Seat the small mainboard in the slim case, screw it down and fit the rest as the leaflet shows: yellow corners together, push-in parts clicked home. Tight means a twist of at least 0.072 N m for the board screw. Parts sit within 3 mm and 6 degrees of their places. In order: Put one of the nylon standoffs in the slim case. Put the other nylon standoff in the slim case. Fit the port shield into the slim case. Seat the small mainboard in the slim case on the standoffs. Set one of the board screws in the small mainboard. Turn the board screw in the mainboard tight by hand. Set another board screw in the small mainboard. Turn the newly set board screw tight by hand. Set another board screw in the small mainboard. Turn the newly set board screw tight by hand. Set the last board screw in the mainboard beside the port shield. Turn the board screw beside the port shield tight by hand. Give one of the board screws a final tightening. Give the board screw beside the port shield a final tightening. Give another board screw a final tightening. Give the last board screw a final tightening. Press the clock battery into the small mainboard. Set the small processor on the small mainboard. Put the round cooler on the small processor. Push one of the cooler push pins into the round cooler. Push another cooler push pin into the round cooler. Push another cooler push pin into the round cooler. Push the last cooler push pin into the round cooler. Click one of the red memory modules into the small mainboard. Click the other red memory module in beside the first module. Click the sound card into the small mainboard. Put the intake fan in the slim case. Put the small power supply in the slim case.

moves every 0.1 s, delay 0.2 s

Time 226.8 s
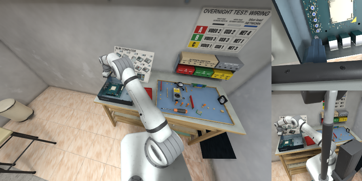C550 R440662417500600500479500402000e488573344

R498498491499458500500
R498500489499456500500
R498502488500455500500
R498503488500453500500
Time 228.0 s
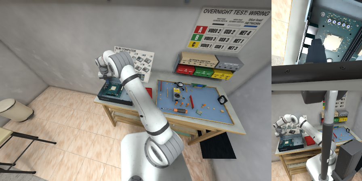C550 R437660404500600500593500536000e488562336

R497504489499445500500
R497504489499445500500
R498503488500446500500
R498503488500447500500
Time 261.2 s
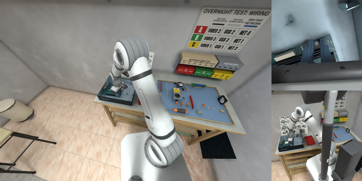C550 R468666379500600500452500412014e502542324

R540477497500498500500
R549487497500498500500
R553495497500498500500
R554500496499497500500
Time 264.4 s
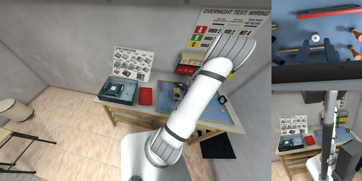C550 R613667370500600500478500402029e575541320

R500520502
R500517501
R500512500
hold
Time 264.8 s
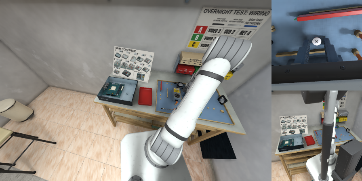C550 R613673371500600500478500402029e577544323

hold
R500504500500500500471
hold
hold
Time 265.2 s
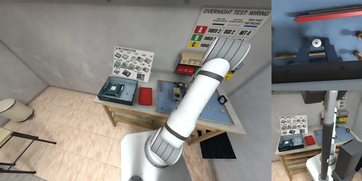C550 R613673371500600500478500402027e577544323

hold
hold
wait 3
R500499499
R500493500
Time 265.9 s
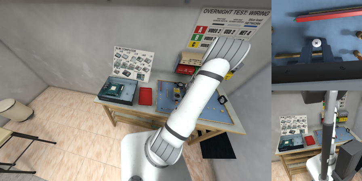C550 R613673371500600500478500402018e577544323

R500487500
R500485500
R500491500
hold
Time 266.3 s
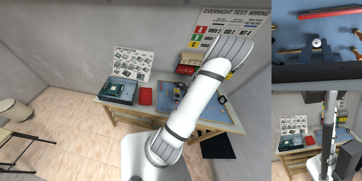C550 R613667371500600500478500402018e575541320

hold
hold
R498493500
R493482500
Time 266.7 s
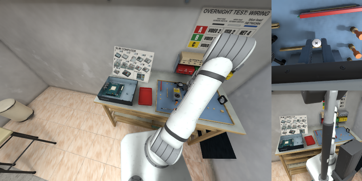C550 R613665371500600500478500402018e574541320

R479476501500496500500
R465477503500491500500
R455483504500488500500
R448492504500487501500
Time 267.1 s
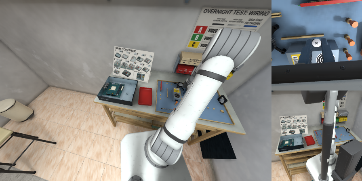C550 R604655372500600501484501401018e566534315

R445499504500487501500
R445502504499487500500
R445503504500486500500
R445504505500485501500
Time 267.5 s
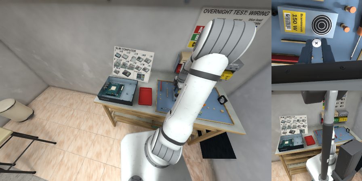C550 R581652373501600500504500400018e555530312

R445504504500484501500
R445504504500483501500
R445504504500483501500
R445504505500482501500
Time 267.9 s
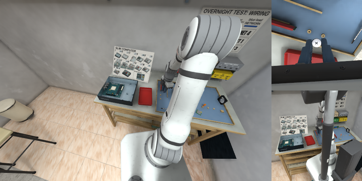C550 R557652375501600500527500404018e545528311

R445504505500482501500
R444504505500482501500
R444505505500482501500
R445505505500482500500
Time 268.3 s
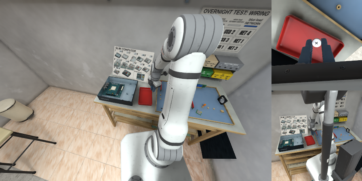C550 R533652377500600500552500415018e535528312

R445504505500482500500
R445504505500482501500
R444504505500482501500
R444504505500483501500
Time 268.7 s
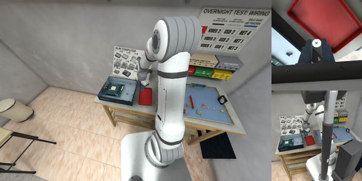C550 R510652379501600500573499431018e526530314

R445505505500484501500
R445506505500485501500
R445507505500486501500
R445509505500486500500
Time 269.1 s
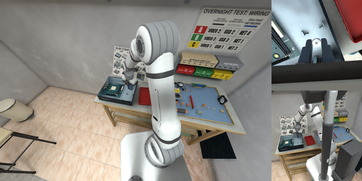C550 R485652381500600500587500451018e515534317

R445511505500486500500
R446515505500487501500
R451520504500489501500
R459524503500491501500
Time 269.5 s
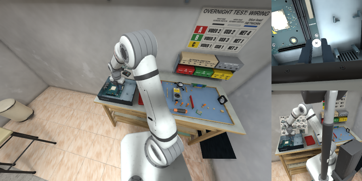C550 R459656383501600500596499472018e502541322

R473526502
R486524501
R496515500
R499507501
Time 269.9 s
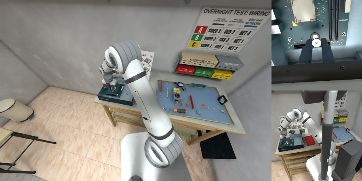C550 R449664383500600500597500478018e493549326

hold
hold
R501509499500499500500
R501514497
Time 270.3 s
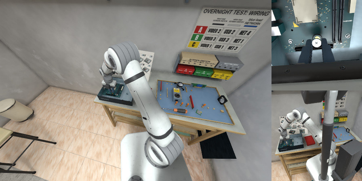C550 R449665384500600500597500478018e493549327

R500515498
R500513499
R500510500
R500508500
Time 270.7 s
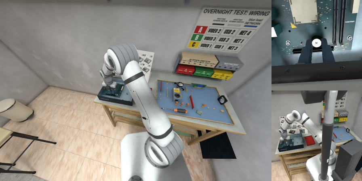C550 R449669383500600500598500479018e492551328

R500507500
hold
hold
hold
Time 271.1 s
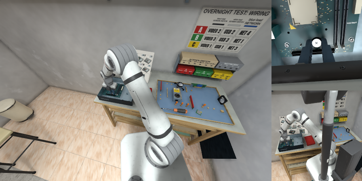C550 R449671383500600500598500478018e492551328

hold
R500504500500500500515
R500504500500500500505
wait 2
R500503500
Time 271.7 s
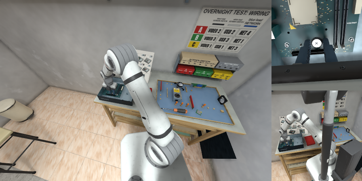C550 R449671383500600500598500478024e492551328

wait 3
R500501500
R500499500500500500485
hold
hold
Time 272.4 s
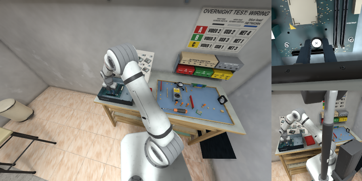C550 R449670383500600500598500478023e492551328

hold
hold
hold
hold
